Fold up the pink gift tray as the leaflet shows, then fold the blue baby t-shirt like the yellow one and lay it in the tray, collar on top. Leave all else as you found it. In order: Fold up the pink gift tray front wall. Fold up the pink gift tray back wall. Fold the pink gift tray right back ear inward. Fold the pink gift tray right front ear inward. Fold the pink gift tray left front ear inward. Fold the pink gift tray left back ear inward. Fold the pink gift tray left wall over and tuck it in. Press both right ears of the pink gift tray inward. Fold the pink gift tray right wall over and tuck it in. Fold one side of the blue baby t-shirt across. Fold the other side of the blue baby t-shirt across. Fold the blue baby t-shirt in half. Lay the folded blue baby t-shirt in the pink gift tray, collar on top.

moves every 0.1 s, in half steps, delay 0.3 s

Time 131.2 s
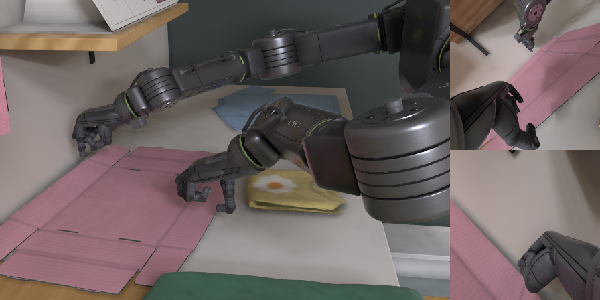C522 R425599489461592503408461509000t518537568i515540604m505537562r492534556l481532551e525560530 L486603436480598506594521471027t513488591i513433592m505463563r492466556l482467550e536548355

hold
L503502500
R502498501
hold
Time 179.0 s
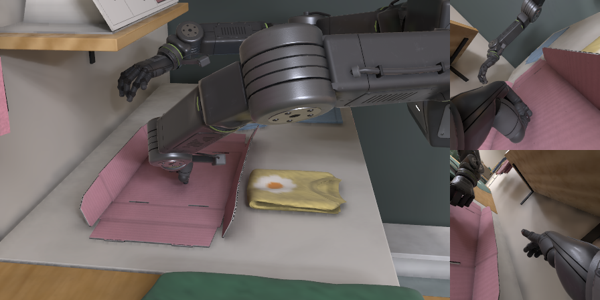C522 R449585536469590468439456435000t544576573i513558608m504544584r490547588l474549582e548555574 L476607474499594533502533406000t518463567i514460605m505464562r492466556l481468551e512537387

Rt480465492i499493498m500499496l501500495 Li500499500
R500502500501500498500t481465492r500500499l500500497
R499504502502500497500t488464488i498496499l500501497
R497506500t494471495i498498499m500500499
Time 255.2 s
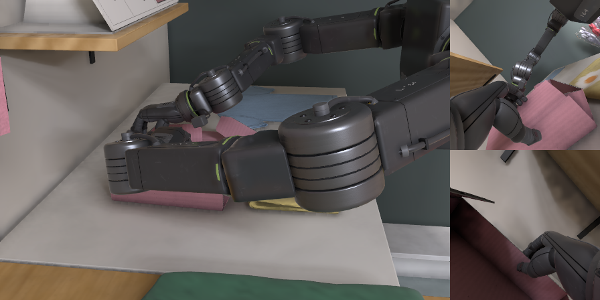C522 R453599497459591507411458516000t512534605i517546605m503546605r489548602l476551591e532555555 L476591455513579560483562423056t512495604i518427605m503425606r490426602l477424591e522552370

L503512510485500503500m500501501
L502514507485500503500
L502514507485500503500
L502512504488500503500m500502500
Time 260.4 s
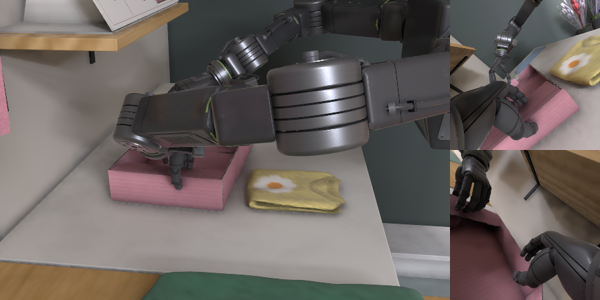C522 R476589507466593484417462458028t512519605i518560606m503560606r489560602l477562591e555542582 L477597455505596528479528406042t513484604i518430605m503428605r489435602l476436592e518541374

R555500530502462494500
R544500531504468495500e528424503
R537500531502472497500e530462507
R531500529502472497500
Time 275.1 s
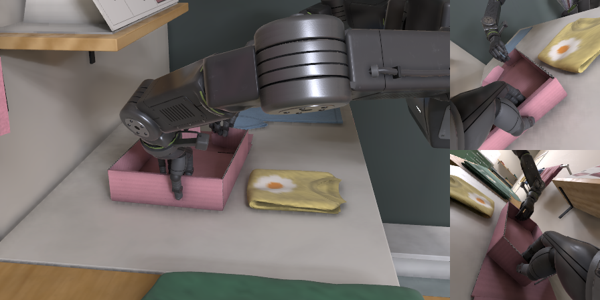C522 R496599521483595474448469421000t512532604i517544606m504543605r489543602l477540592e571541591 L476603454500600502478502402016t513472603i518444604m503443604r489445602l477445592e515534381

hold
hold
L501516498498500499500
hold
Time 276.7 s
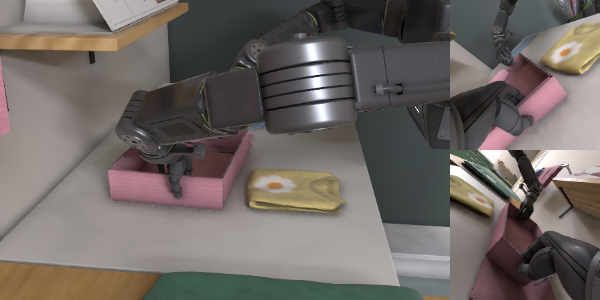C522 R496599521484595474448470420000t512532604i517544606m504543605r489544602l477540592e572541591 L476603454503599514479514403015t513471602i518444605m503443605r489443602l477445592e517538377

Rr501497499 L501500498515500497500
Lt504471484i499520492l500504499
hold
L502498501503498500500
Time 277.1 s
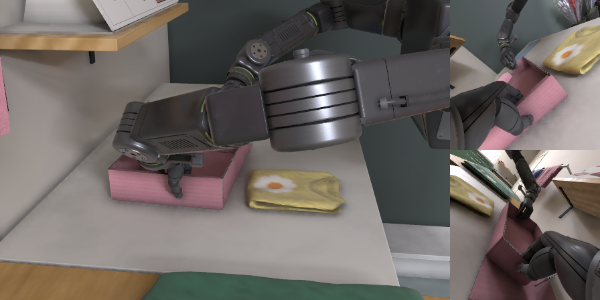C522 R496599521483595474448469420000t512532604i517544606m504544606r489544603l477540592e572541591 L476603454505597522479522405013t513469602i518444605m503443605r490444602l477444592e518542375

hold
hold
hold
hold
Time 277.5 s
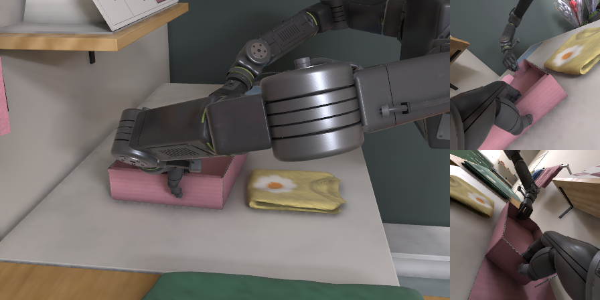C522 R496599521483595474448469420000t512532604i517544606m504544606r489544603l477540592e572541591 L476603454505597524479525406010t512468602i516445605m503445605r490445602l477445592e518543375

Lt505473486l501504499
hold
hold
hold
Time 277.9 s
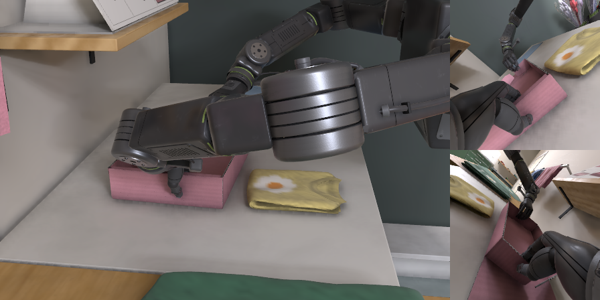C522 R496599521483595474448469420000t512532604i517544606m504544606r489544603l477540592e572541591 L476603454505597525479525406010t512468602i516446605m503445604r490445602l477445592e518543375

hold
hold
hold
Rt503519492r501496498
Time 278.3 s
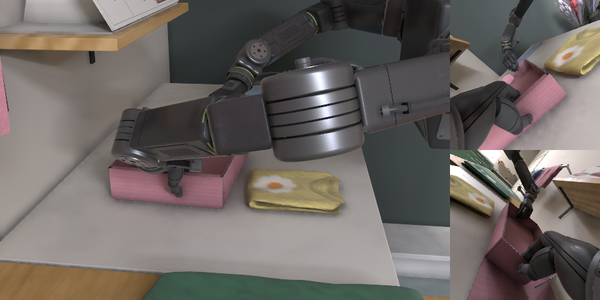C522 R496599521483595474448469420000t512532604i517544606m504544606r489544603l477540592e572541591 L476603454505597525479525406009t512467602i516446604m503445604r490445602l477445592e518543375

hold
hold
hold
hold
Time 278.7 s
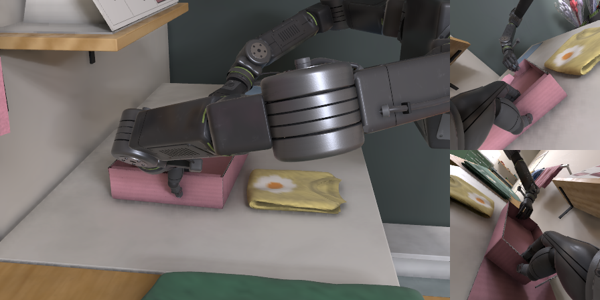C522 R496599521483595474448469420000t512532604i517543606m504544606r489544603l477540592e572541591 L476603454505597525479525406008t512467602i516446604m503446604r490445602l477445592e518543375

hold
hold
hold
hold
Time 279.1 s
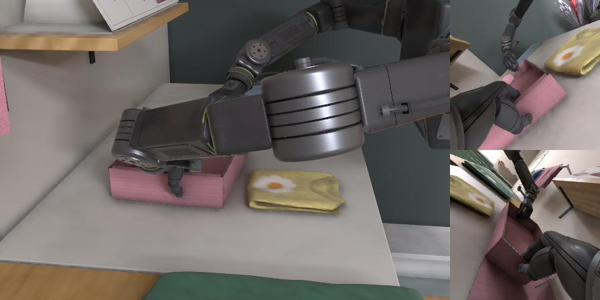C522 R496599521483595474448469420000t512532604i517543606m504544606r489544603l477540592e572541591 L476603454505597525479525406008t513467602i516447604m503446604r490445601l477445592e518543375

hold
L502500501506498499500
L502500501510498497500
L502500501512498497500
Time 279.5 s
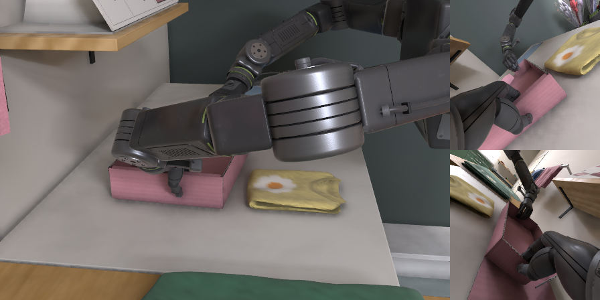C522 R496599521483595474448469420000t512532604i517543606m504544606r489544603l477540592e572541591 L476603454505597525479525406008t513467602i516447604m503446604r490445601l477445592e518543375

Rt504519492 L503498500512498497500t505476487r500504499
L503498500512500497500
L501500498512500497500
L501500498511498498500
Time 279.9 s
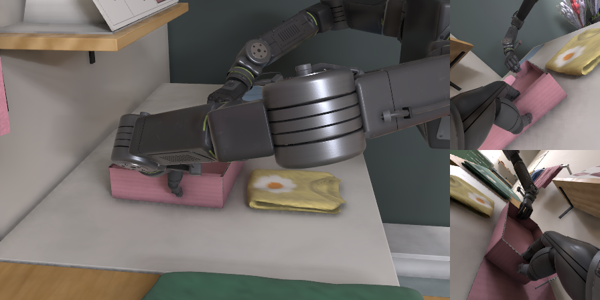C522 R496599521483595474448469420000t512532604i517543606m504544606r489545603l477540592e572541591 L476603454507595530480531407005t513465601i516448604m503447604r490446601l477444592e518545374

L501500498508498499500
hold
hold
hold
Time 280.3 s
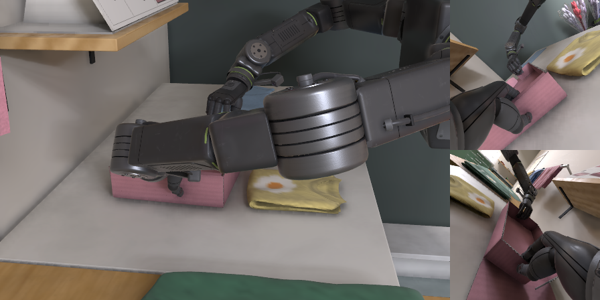C522 R496599521483595474448469420000t512532604i517543606m504544606r489545603l477540592e572541591 L476603454508593535479536409005t513465601i516448604m503447604r490446601l477444592e519547374

Lt504478488i501514494r500504499
hold
hold
Li499513495
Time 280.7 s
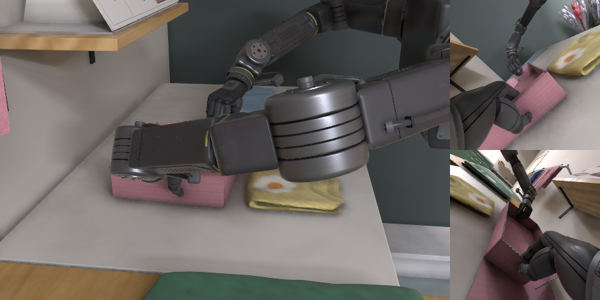C522 R496599521483595474448469420000t512532604i517543606m504544606r489545603l477540592e572541591 L476603454508593535479536409004t513465601i517449604m503448604r489447601l477444591e519547374

hold
L501498498t503478489
Li500514494
L501498498
hold
Rt505519492i500492497 Lr500504499
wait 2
L503498500500498500500
L503500502496498502500
L503500502490498503500
L502500504488498503500r500505499
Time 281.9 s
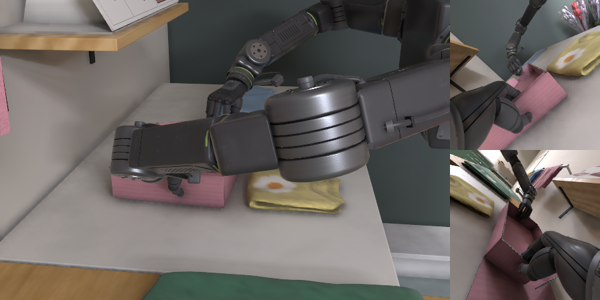C522 R496599521483595474448469420000t512532604i518543606m504544606r489545603l477540592e572541591 L476603454508593535479536409004t513465601i518449604m503448604r489447602l477444591e519547374

L502502504485498503500
L502502504485498503500
L503502502482498504500
L503504502482498504500r501504499l501504499
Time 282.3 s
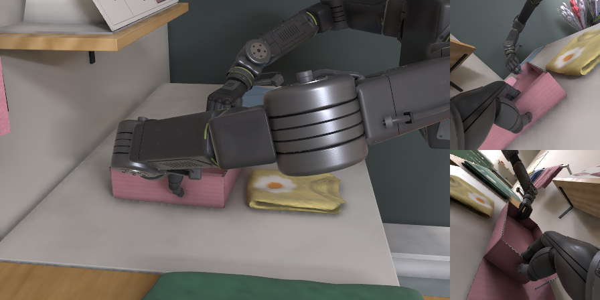C522 R496599521483595474448469420000t512532604i518543606m504544606r489545603l477540592e572541591 L476603454506596528479529407004t513465601i518449604m503448603r489448602l477445591e518545374

L503504502485498503500
L503506502488500503500
L503506502492500501500l500503500
Lr500504498
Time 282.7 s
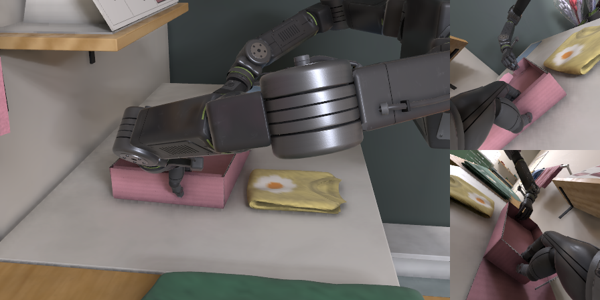C522 R496599521483595474448469420000t512532604i518543606m504544606r489545603l477540592e572541591 L476603454504598519479520404004t513465601i518449604m503448603r489448602l478446591e517541376

Lm500504498
Li499513495l500503499
Lr501505498
hold
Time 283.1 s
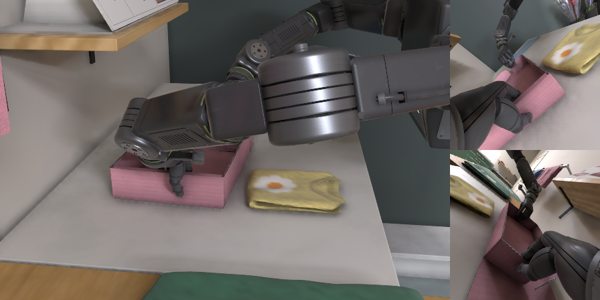C522 R496599521483595474448469420000t512532604i518543606m504544606r489545603l477540592e572541591 L476603454503599516479516404004t513465602i517449604m503448603r489448601l477447591e517540377

Rt505519492i499493497m500498499r501495497 L503504502t502488495i500507498m500502500r500502499l500501500
L504498505t501500500i501500500m500500501r499500500l500500501
L505496506t500501500i501499500m500499500r500499500l500499500
Lt500501500i500498500m500498500r500498500l500498500
L505494504t500500499i500498500m500497499r500497500l500497500
L504492501t500501499i500497500m500497500r500497500l500496500
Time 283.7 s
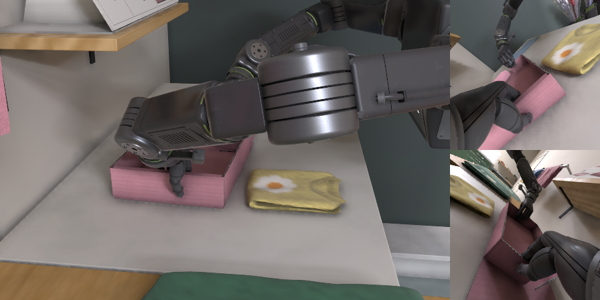C522 R496599521484595474448470420000t512531604i518543606m503544606r489545602l477540592e572541591 L476603454503599516479516404006t513468602i517449604m503448604r488448601l477447592e517539377

L502488501t500508501i500495501m500495501r500494500l500494500
L500486500t501511502
L497480500499500502500t501511502i500496501r501496501
Rr500497498 L496476499497500500500t500505501m500498501l499498500
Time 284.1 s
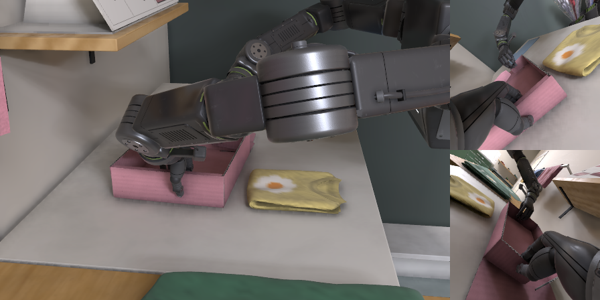C522 R496600521484595474448470420000t512531604i518543606m503544606r489545602l477540592e572541591 L476602455503599515479516404014t512472602i517445604m503444603r489444601l478442591e517539377

L494474501i500498500
L493472500
L492468501
L490468500499500502500
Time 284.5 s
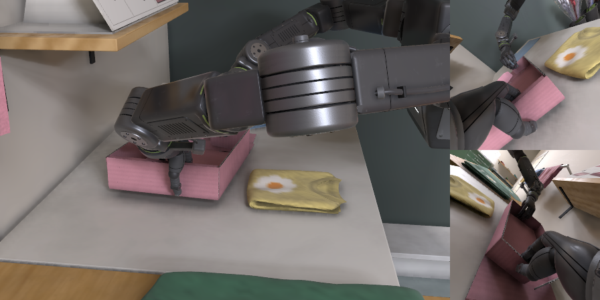C522 R496600521484595474448469420000t513532604i518543606m503544605r489544602l477540592e572541591 L475599455503599514479515403027t513481604i517441605m503441605r490440602l477438591e517537377

L488468499
L488470496
L487476490
L488486483
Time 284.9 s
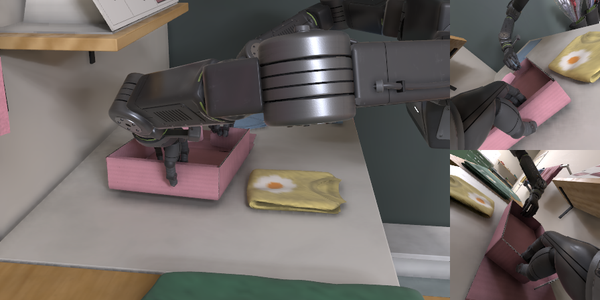C522 R496600521484595474448469420000t513532604i518543606m503544605r489544602l477540592e572541591 L474594455503599514479514403028t513481604i517441605m503441605r490440602l477438591e516534378

L487496480
L493504482
Rr501499499 L495508486
hold
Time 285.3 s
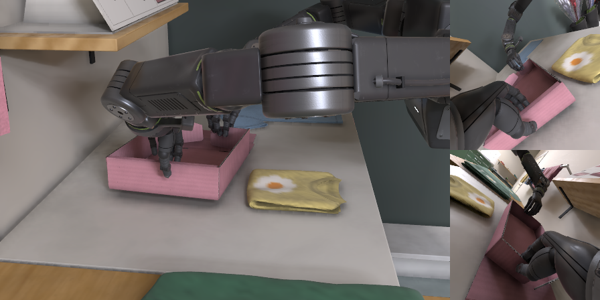C522 R496600521483595474448469420000t513532604i518543606m503543605r489544601l477540592e572541591 L471591453503599514479514403028t513481604i517441605m503440605r490440602l477438591e517534378

L501502496m501501500
hold
Lr500501499
hold
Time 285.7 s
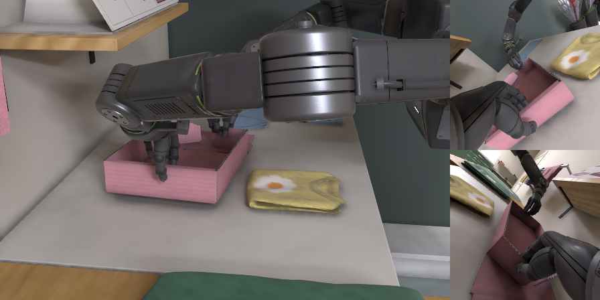C522 R496600521483595474448469421000t514532604i518544606m503543605r490543601l477540592e572541591 L470592452503599514479514403028t513481604i517440605m503440605r490439603l477438591e517534378

Ri499491497m500499500r499501500
L502500501i501501501
L502502504
L504502508i500501500m499501500
L506500509
Rt502518493i499490496m500498499r501500501 L506496509i499500499
L504494508i500499500
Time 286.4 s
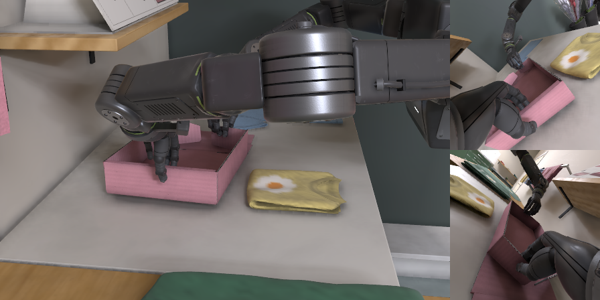C522 R496600521483595474448469421000t514533604i518544606m503544606r489545601l477540592e572541591 L470592452503599514479514403027t513481604i518441606m504441605r490440602l477438591e516535378

hold
Rt502516493i498490496m500497498r500498499 Lr500500501
hold
hold
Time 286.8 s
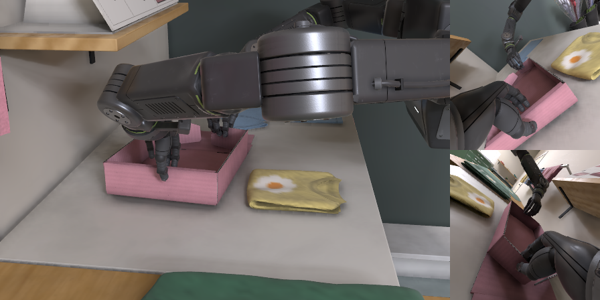C522 R496600521483595474448469421000t514534604i519545606m503545606r490545602l477540592e572541591 L471592454503599514479514403028t513481604i518440605m503441605r490440602l477438591e516534379

L498494499
L494488498500502500500
L491484496500504500500
L492486494500504500500
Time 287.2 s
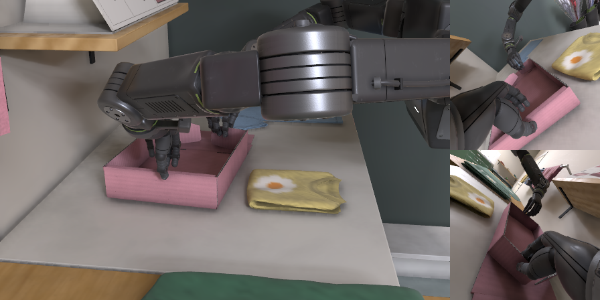C522 R496600521483595474448469421000t514534604i518545606m503545606r489545601l477540592e572541591 L471592454503599514479514403028t513481604i518440605m503441605r490440603l477438591e516534379

L494490488
L496494482500502500500
Rt501515494r501498499 L497498480
L499502482
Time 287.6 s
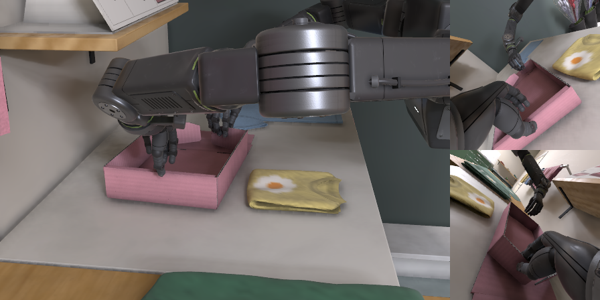C522 R496600521483595474448469421000t514534604i518545606m503545606r489545601l477540592e572541591 L469590453503599514477514404028t513481604i518440605m503441605r490440603l477438591e516534380

L500510487
L500516490
L501520496
L501518498
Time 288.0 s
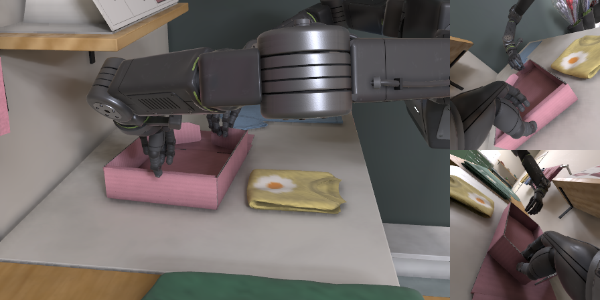C522 R496600521483595474448469421000t513534604i518545606m503544606r490545601l477540592e572541591 L469590450503599514476514404028t513481604i518440605m503441605r490440603l477438591e516534378

L501518498
L501514498
L501514498m500499501
hold
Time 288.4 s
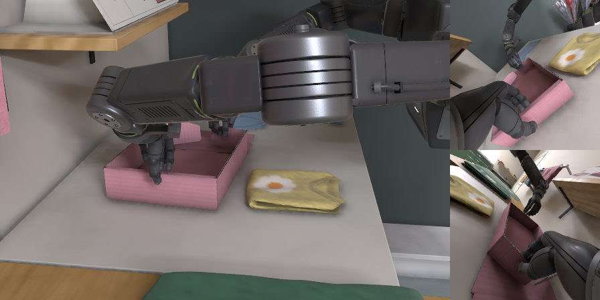C522 R496599521483595474448469421000t513534604i518545606m503544606r490545601l477540592e572541591 L468593450503599514476514404027t513481604i518440605m503441605r490440603l477438591e516536378

hold
hold
Lm501498502
Lm501498503
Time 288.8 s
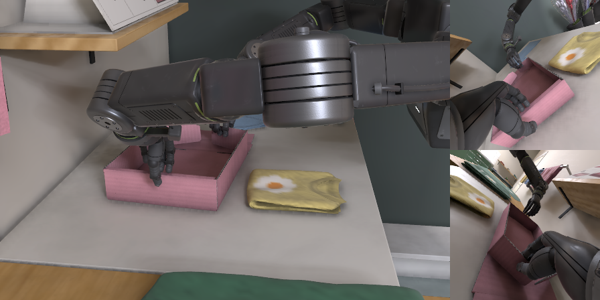C522 R496600521483595474448469421000t513534604i518545606m503544606r490545601l477540592e572542591 L468593450503599514476515404027t513481604i518440605m503441604r490440603l477438591e516536379

L502514497
L502516497
L502518497m500497503
L502522497
Rt500515494i499489496m500497499r500498499 Lm500497504
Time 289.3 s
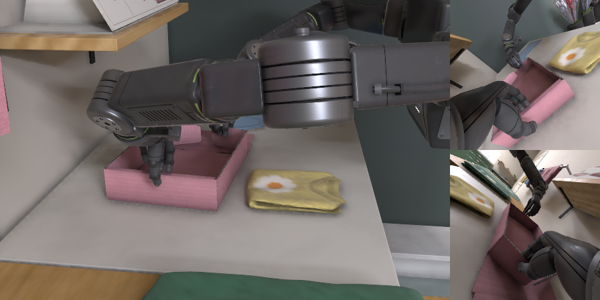C522 R496600521483595474448469421000t513534604i518545606m503544606r490545601l477540592e572542591 L468593450503599515477515404027t513481604i518440605m504441604r490440603l477438591e516536378

L502522497
Li499500500m500496504
hold
Lm500495505
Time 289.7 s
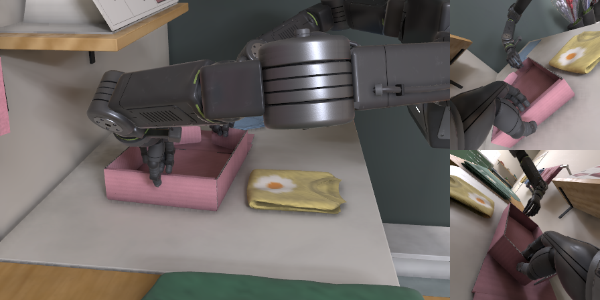C522 R496599521483595474448469421000t513534604i520545606m503544606r490544601l477540592e572542591 L468593450503599515477515404027t513481604i518440605m504441604r490440603l477438591e516537378

hold
Rt500512495i498492497m501498499 Lm499495505
Rt500505499i499497499m500499500r500499500 L501518496
Rt500499500i500501500m500501500r500501500 L502516497i501500500m499494505
